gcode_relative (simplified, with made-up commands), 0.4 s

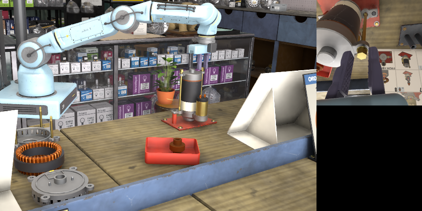R 762 -54 229, 0 0 -100, 76 66 0, 24. Base. Camera 615 -1600 527, -2 96 -29, 100 3 3

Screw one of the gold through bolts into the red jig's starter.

G91 G1 X-8.2 Y3.1 Z-0.9 A0.1 B0.1 C47.5 S24.0
